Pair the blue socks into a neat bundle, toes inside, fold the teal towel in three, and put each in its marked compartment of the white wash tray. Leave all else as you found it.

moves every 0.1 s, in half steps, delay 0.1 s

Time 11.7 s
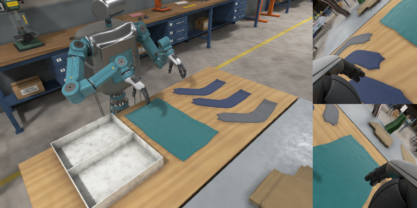C535 R463660495500600500574500432096t515488623i521606624m504606625e384631476 L519665573500600500426500568096t515512623i521394624m504394625e492669639

hold
R500494500e501504506 L500494500
R500480500e499506515 L500480500e498480500
R498464500e499498523 L498464500e497464503
R499450502e502490526 L498450500e498452500
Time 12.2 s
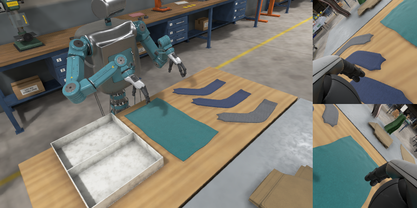C535 R463657495500600500574500433096t515488623i521606624m504606625e384631477 L519662573500600500426500568096t515512623i521394624m504394625e492667639

R500444500e504484526 L500444500e501448498
R502448500e504478524 L500448500e500450500
R500456500e501476520 L500454500e497452503
R500458500e501480522 L500458500e497454505
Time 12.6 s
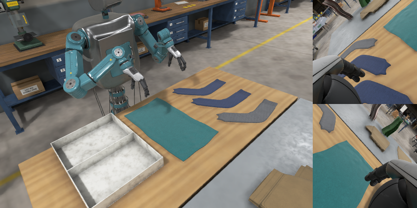C535 R463645495500600500574500433096t515488623i521606624m504606625e385628482 L519651573500600500426500568096t515512623i521394624m504394625e492656639

R500464500e500484525 L500464500e494458508
R500480500e498494527 L502478500e488466511
Re499506521 L502494500e492484508
hold
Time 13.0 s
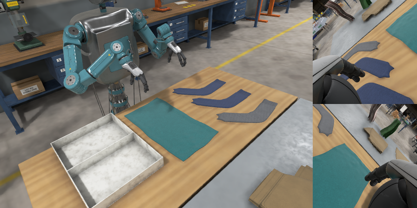C535 R463639495500600500574500433096t515488623i521606624m504606625e385624488 L519645573500600500426500568096t515512623i521394624m504394625e491647640

hold
hold
hold
hold
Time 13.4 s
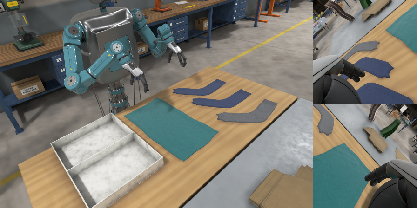C535 R463640495500600500574500432096t515488623i521606624m504606625e385625489 L519645573500600500426500568096t515512623i521394624m504394625e491647640

B501504499
B503511498
B506519497
B509527495
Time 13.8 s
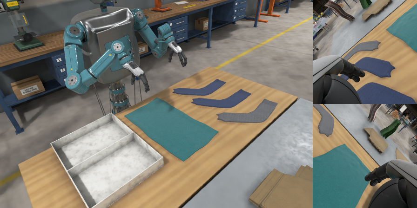C535 R465639497500600500573500432096t515488623i521606624m504606625e386625490 L522645574500600500427500568096t515512623i521394624m504394625e493647641

B512535493
B514541492
B515547491
B517553490
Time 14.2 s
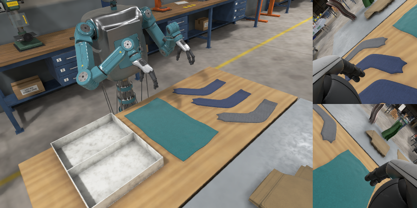C535 R478640504500600500572500431096t515488623i521606624m504606625e397625498 L536645580500600500428500569096t515512623i521394624m504394625e507647647

B519557489
B520561488
B521563488
B521564488
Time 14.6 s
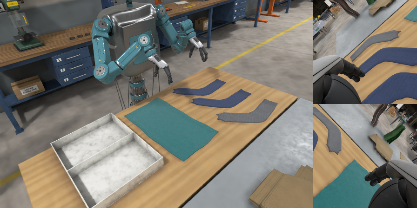C535 R499640514500600500569500428096t515488623i521606624m504606625e417625511 L559645589500600500430500572096t515512623i521394624m504394625e532647656

B521565488
B521565488
B521563488
B520560488
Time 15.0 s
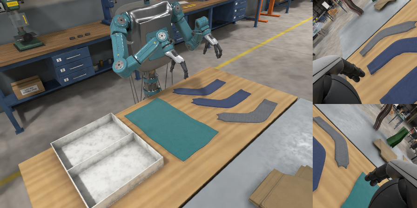C535 R522639526500600500567500426096t515488623i521606624m504606625e440625525 L586645598500600500433500574096t515512623i521394624m504394625e560647666

L498500499 B519556489
B517552490
B515547491
B513541492
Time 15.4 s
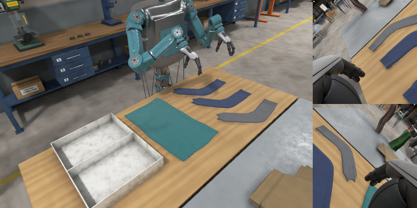C535 R542639534500600500564500423096t515488623i521606624m504606625e461625537 L608645604500600500436500577096t515512623i521394624m504394625e586647674

B511533494
B509526495
B506519496
B503511498
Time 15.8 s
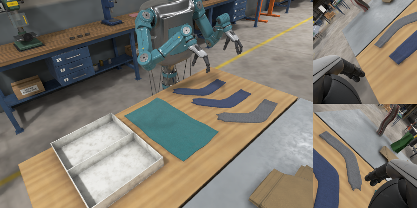C535 R554639539500600500563500422096t515488623i521606624m504606625e474625544 L621645607500600500437500578096t515512623i521394624m504394625e601647678

hold
R498500499
hold
hold
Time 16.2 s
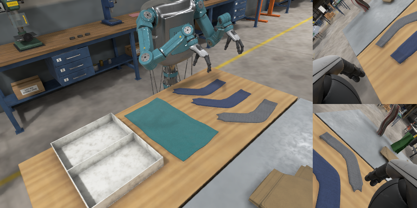C535 R555640539500600500563500422096t515488623i521606624m504606625e476625545 L622645608500600500437500578096t515512623i521394624m504394625e604647679

hold
hold
hold
R495514495500494500500t500501500 L505510478t500499500
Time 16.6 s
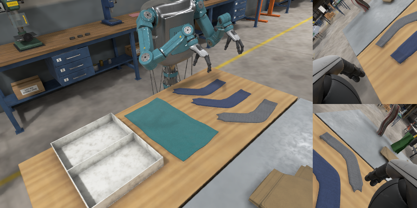C535 R555639539500600500563500422096t515488623i521606624m504606625e476625545 L622645608500600500437500578096t515512623i521394624m504394625e604647679

R491526490500486500500t500508502i500495501m500497500 L510522454t500493502i500505501m500503500
R488532484500482500500t500501501i500498501m500498500 L511526444t500499501i500502501m500502500
R488532484500482500500t500505501i500495501m500495500 L511526444t500495501i500505501m500505500
R488532486500484500500t500504500i500495500m500495500 L513526443t500496500i500504500m500505500
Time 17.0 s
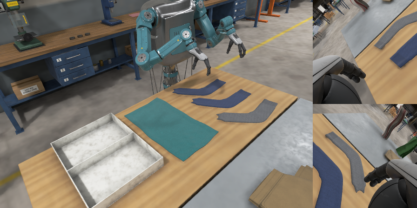C535 R553645537500600500570500429096t515491624i521603625m504604625e471626545 L624650599500600500437499578096t515509624i521397625m504396625e604647674

R488532486500484500500i500494500m500495500 L513526443t500495500i500506500m500505500
R488532484500482498500i500496500m500495500 L511526444t500497500i500504500m500505500
R486532485500482498500t500504500i500495500m500495500 L512526446i500505500m500505500
R487532487500484500500t500507500i500495500m500495500 L512524446m500505500
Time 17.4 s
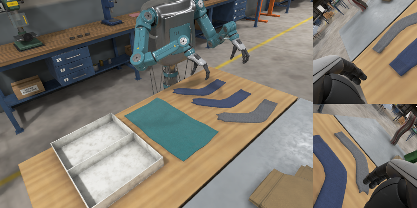C535 R551652534500600500579500438086t515496624i521596625m504598625e463626546 L626655587500600501437499578085t515503626i521404625m504402625e603646667

R488532486500484500500t500506499i500496500m500495500 L512526446t500498499i500504500m500505500
R490532486500482500500t500505499i500496500m500495500 L511526444t500496500i500503500m500505500
R488532484500484500500i500495500m500495500 L511526444t500495500i500505500m500505500e507486468
R488532486500484500500t500504500m500495500 L511526444t500495500m500505500e516480471
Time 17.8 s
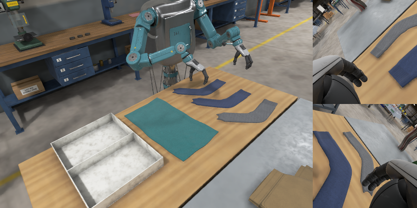C535 R549658531500600500586500449071t515504625i521590625m504591625e457625547 L629661575500600501437499578076t515500625i521409625m504409625e603644659

R488532486500484500500i500495500m500495500 L514526445t500496500i500505500m500505500e522474472
R488532486502482500500t500503500i500495500m500495500 L514524445t500496500i500504500m500504500e520472471
R487534487502482500500t500503500i500495500m500495500 L512524446t500496500i500505500m500505500e522468470
R487532487500484498500t500504500i500495500m500495500 L512526446t500496500i500504500m500504500e523464468
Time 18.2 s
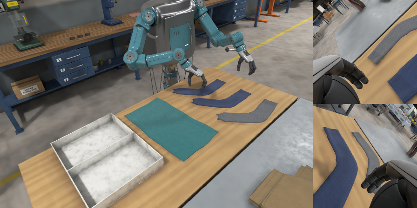C535 R546665528500600500591500460062t515508625i521583625m504585625e453624548 L632666563500600501437500578065t516495625i521415625m504414625e606639652

R489528488500484498500m500495500 L513524452t500496500e517468467
R494518491500490500500t500504500 L507514469t500496500
Rt500504500 Lt500496500i500503500m500502500
Rt500507499i500495499m500497499 L500500498t500490499i500507499m500504499
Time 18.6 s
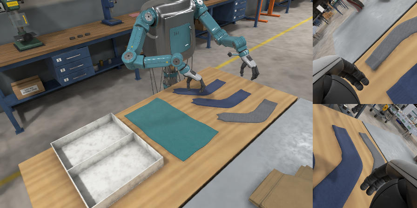C535 R544670526500600500595500468053t515512625i521579625m504580625e450623548 L633670555500600500437500578058t516491625i521418625m504418625e609633646

Rt500513498i500491499m500495499 Lt500499500i500499500m499500500
Rt499500500i500501500m500501500 Lt500501500i500497500m500499500
R506512507t500496501m500502501 L497512495
R514534517500498500500t500494501 L490534486
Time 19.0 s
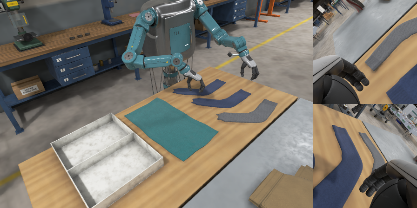C535 R544670526500600500595500468043t515519624i521576625m504578625e450623548 L633670555500600500437500578054t515488624i521419625m504419625e609633646

R523556525 L484554477
R525566529500498500500 L481566472500498500500
R523566525 L483566473
R514562517 L490562484
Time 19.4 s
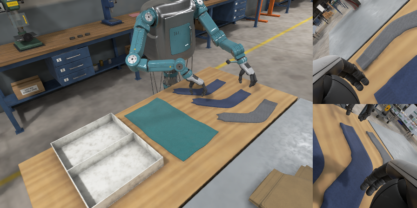C535 R549682532500600500595500469049t515515625i521579625m504579626e454629551 L630682550500600500437499577055t515488624i521418625m504419625e605633642

R508554508 L494554493
R503544503 L498544499
R500530500 L500528498
L500512500
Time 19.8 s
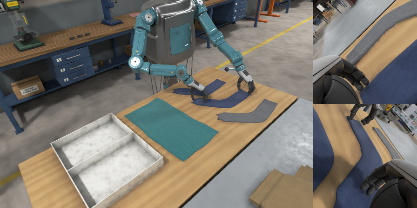C535 R551693533500600500595500469049t515515625i521579625m504579626e457634555 L629693548500600500437500577055t515488624i521418625m504419625e601633638

L500502500
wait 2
L500500500
R500504500 L500504500
R500508500 L500508500
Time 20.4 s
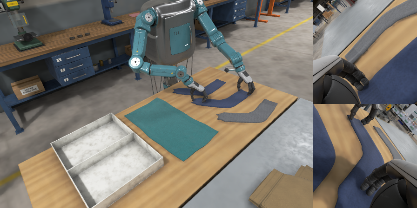C535 R550693533500600500595500469049t515515625i521579625m504579626e457634555 L629693548500600500437500577055t515488624i521418625m504419625e600633638

R500510500 L500508500
R500510500 L500508500
R500510500 L500510500
R498510500 L500512500m500499501
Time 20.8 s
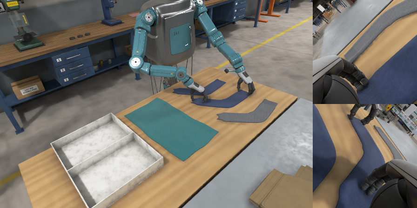C535 R551695533501600500595499469049t515515625i521579625m504579625e458635555 L629695548500600500437500577055t515488624i521418625m504419625e600633638

R498510500
R498512500t500502500i500498500m500499500 Lt500496500i500502500m500501501
Rt500507499i500497500 Lt500490500i500505500m500502500
R500510500t501512499i500494500m500497500 Lt501481498i500511499m500505499
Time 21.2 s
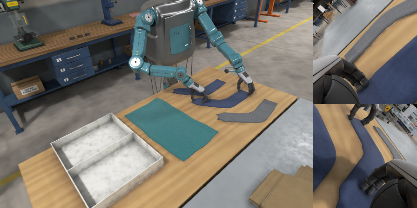C535 R551695533501600500595499469049t515515625i521578625m504578625e458635556 L629695548500600499437501577054t515488624i521419625m504420625e600633637

Rt501516498i500491499m500496500 L499510502t502475496i500515498m500508499
Rt501516497i500489498m500494499 Lt502479496i500514498m500509499
R498510500t501515496i500488498m500492499 Lt501490498m500507500
R500510500t500508498i500492499 L499510504t500499500i500503500m500504500
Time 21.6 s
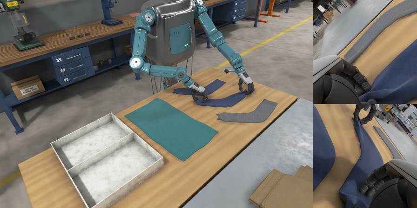C535 R551695533501600500595499469024t516532622i521569624m504573624e458635555 L629695548500600499437501577017t517464621i521435623m504429623e600633637

R502508500t500502500i500496500 Lt499505502i500498501m500501501
R504508499m500497501 Lt499510503i500495502m500499502
R504510499t499498501 Lt499512503i500493502m500498502
R504510499t500500501i500499501m500498501 L500512502t499507502i500497501m500500501
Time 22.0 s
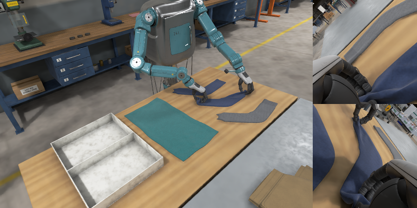C535 R552695532501600500595499469013t516537621i521562623m504567623e459635555 L629695548500600499437501578021t516469623i521435624m504431624e600633637

R504510499t500505499i500497500m500498500 Lt499505501m500501501
R504510499t501508498i500496499m500497500 Lt500501501
R504510499t501514495i500492498m500495500 Lt500497500i500501500
R504508499t501514495i500491498m500495500 L499512506t501484496i500509498m500504499
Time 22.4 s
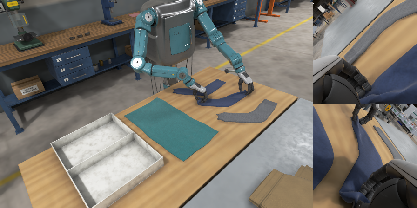C535 R553695532501600500595499469004t517541621i521558622m504562623e460635555 L629695547500600499437501577024t515472624i521433625m504432625e600633637

R504508499t502518492i499488496m500494499 Lt503470489i500518494m500509497
R506510499t502523489i499485494m500493498 Lt504465483i499523491m500512495
R506510499t503524488i499484493m500493498 Lt503475487i499518493m500510497
R504510499t503526487i500482493m500493498 L500510502t503475487
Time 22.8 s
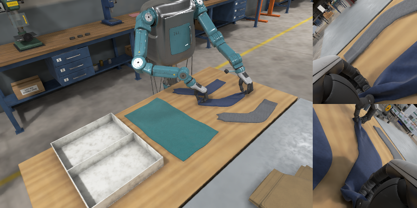C535 R554695532501600500595499469000t516543621i520557623m504556622e462636555 L629695548500600499437501577001t516457620i520441623m504441622e600633637

R504510499t504528485i500480491m500493497 Lt504475486i501520492m500507498
R506510499t503529484i498479491m501492497 L500512502t504473485i500521491m501508497
Rt504529484i497479491 Lm501509497
R501510498i499479490m501492497 Lt503472485i492518492
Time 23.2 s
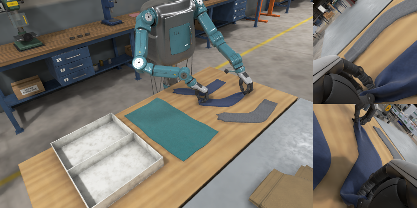C535 R556695532501600500595499469000t515544621i522556623m504555623e463636555 L629695548500600499437501577000t516455620i529446622m505442623e600633637

Rt505530483i497479490m500491496 Li491515494m500509497
Rt505531483 Li493517492
Rm500491496 Lt507473485i497520491m500511496
Ri498478489
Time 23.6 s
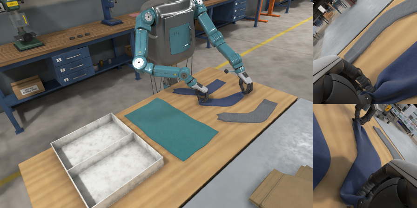C535 R556695532501600500595499469000t515544622i521555624m504555623e463636555 L629695548500600499437501578000t513454620i523444623m504442623e600633637

Rt506531482m501490496 Li498521490
R498502500i498477489 L502504508i500522489
R494476510t505532482m501490495 L497478515t510472484m502512495
R489446515 L491448521
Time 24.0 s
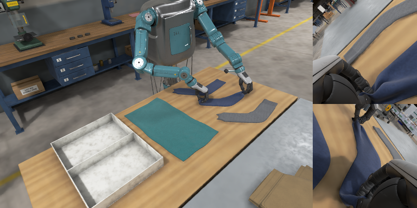C535 R555695532500600500595500469000t515543622i522555624m505554624e463636555 L629695548500600500437500577000t511454620i521444624m503442624e600634638

R486426518i498477488m500490495 L487430522
R488434517t506533481i498476488m500489495 L488436519
R494464508 L494464510
L499490502
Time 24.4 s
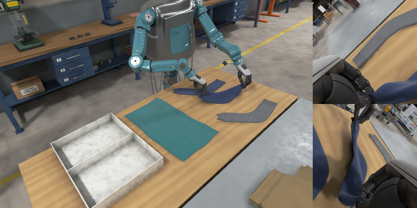C535 R553681535500600500595499469000t515544622i521555625m503554624e458632553 L626682552500600499437501577000t511454620i522445624m503442624e603637644

R500500500t506534480
hold
Rm502489494
hold
hold
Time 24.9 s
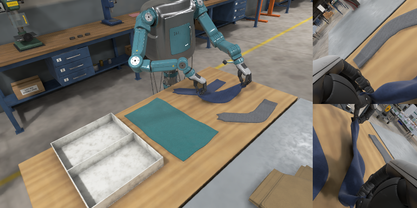C535 R553681535500600500595500469000t515544623i521555625m504554624e458632553 L626681552500600500437500577000t511454620i522445624m503442624e603636644

R497500505 L497500505
R485498522500498500500 L482498527500498500500
R467498541500496500500 L465494550500496500500
R457496554498494500500 L452494565500494500500e502532559
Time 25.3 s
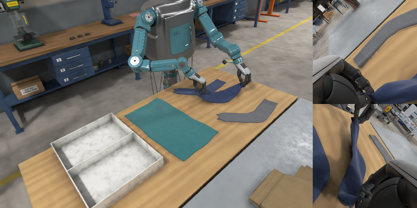C535 R552681537500600500595500470000t515544623i521555625m506554624e456632553 L625681554500600500436500577000t511454620i522445624m503442624e603638646

R454496558500494500500 L449494570502494500500e503528563
R453502561500494502500 L447504570502494500500e494528561
R451512563 L447512570
R451526563500498500500 L449526568
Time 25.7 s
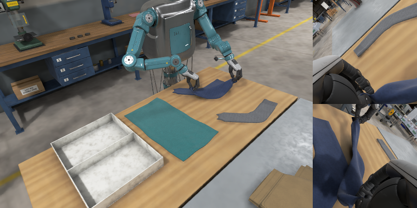C535 R542680549500600500597500474000t515544623i521555625m506554624e446631556 L614680569501600500433501574000t511454620i522445624m503442624e602645659

R453536561 L452534565
R454540558 L457540560
R459540553 L461542553
R469538542 L469538541
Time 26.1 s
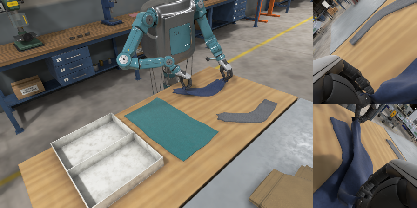C535 R533686561500600499597500475000t515544623i521555625m506554624e436631563 L605686581501600500433501574000t511454620i522445624m503442624e598650673

R476532530 L476532530
R487518515 L489520515
L497508505
R500502500i498476487
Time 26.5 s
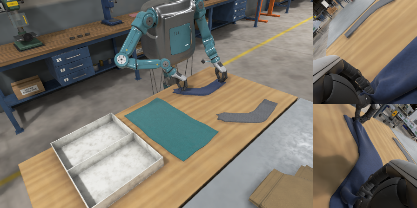C535 R527693569500600499597500475000t515544623i521555625m506554624e432631568 L599693589501600500433500574000t511454620i522445624m503442624e595652680

hold
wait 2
R496498501 L500498500
R490496502t504526486i498481491m499492496 L500496500t507479490i498516493m502509496
R486496503t501505497i499496497m499502499 L500496500t505499499i499502498m501500499
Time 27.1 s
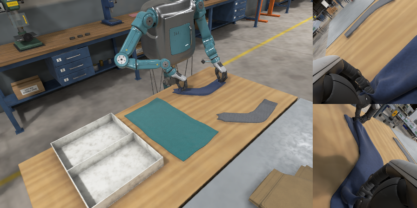C535 R527693569500600500597500475000t515544623i521555625m506554624e432631568 L599693589500600500433500574000t511454620i522445624m503442624e595652680

R486496501t500494501i499502500m499503501 L500496500t504511503i499496501m501498500
R488496503t500486502i499509501m499510501 L500494500t504519504i499489502m500492501
R488496503t500488502i499506501m499506501 Lt504515504i499493502m500496501
R486494503t500488501i500509500m500508500 L500496500t501512502i500491501m500493501
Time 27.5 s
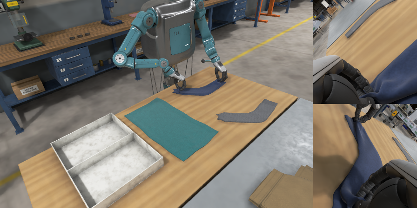C535 R524692570500600500597500475005t515538623i521558625m504558625e430629568 L599692589500600500433500574010t514464623i521440625m504438625e595652680

R490494502t500497500i500502500m500502500 L500490500t500502500i500499500m500499500
R502490500t500494500i500506500m500506500 L500464500t500505500i500495500m500494500e511494493
R513488495502500500500t500491500i500510500m500510500 L505438503t500500499i500500499m500499500e518492491
R515502494t500485500i500515500m500515500 L527434516t500506500i500494500m500495500e530486503
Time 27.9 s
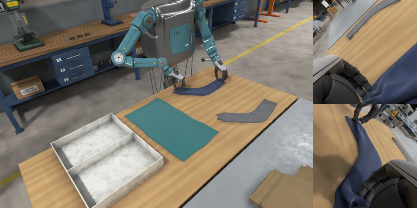C535 R522691570500600500597500475022t515528624i521565625m504565625e428628568 L599688589501600500433500574025t515473625i521433626m504433625e596651679

R509520496t500483500i500517500m500517500 L553442530t500501500i500499500m500499500
R504518499t500484500i500515500m500515500 L574456542500502500500t500506500i500493500m500494500
Ri500510500 L582470550500504502500t500502500i500498500m500498500
L585478554t500507500i500493500m500493500
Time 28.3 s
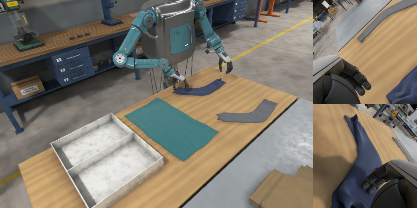C535 R525693569500600500597500475060t515510624i521584625m504585625e430629568 L609676595501600500433500574033t515477625i521429626m504429625e604647683

L587478553500502500500t500502500i500499500m500499500
L586478551500504500500t500507500i500494500m500494500
L586478551500504500500t500502500i500499500m500499500e545448559
L584478552t500507500i500494500m500494500
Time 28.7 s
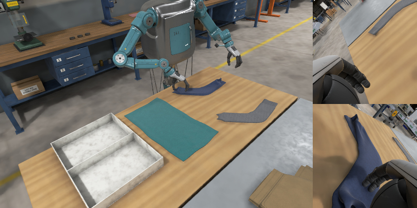C535 R525693569500600500597500475069t515505624i521589625m504589625e430629568 L627671606500600500435500576044t515482625i521424626m504424625e613639696

L582478550500502500500t500501500i500499500m500499500
L572480542t500506500i500494500m500494500
L558484535500502500500
R500502500 L534492521
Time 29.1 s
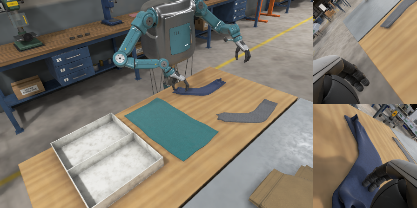C535 R525693569500600500597500475069t515505624i521589625m504589625e430629568 L644667616500600500437500577053t515487625i521420626m504419626e621629707

hold
hold
hold
hold
hold
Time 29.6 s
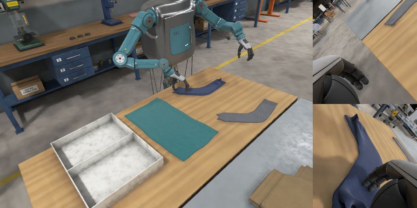C535 R525693569500600500597500475069t515505624i521589625m504589625e430629568 L648666619500600500437500578060t515491625i521416626m504416626e622626710

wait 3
R500504500
R500508500
R500510500
R500508500
